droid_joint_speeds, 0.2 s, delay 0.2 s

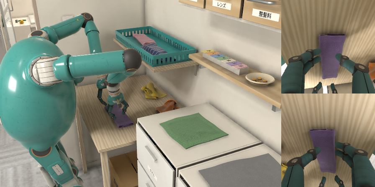R joints 99 47 -112 124 62 -47 -72, 349 -71 70, 15 19 -97, -99 1 -15, 36, tips 0 -28 145, 12 26 147, -12 26 147. L joints 104 50 -121 126 -120 39 109, 349 99 70, 14 -20 -97, 99 0 15, 37, tips 0 28 146, 12 -26 147, -12 -26 147. Torso joints 485. Base. Camera -68 -1414 868, 34 83 -43, 92 -39 -3

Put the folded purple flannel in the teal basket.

[-0.01, -0.28, 0.02, -0.71, 0.94, -0.17, -0.89, 0.65, 0.000, -0.008, 0.000, 0.000, 0.010, 0.000, 0.000, 0.010, 0.000, -0.02, -0.33, 0.02, -0.70, 1.18, 0.19, -1.01, 0.66, 0.000, 0.006, -0.002, 0.000, -0.012, 0.000, 0.000, -0.008, 0.000, 0.001, 0.000, 0.000, 0.00]
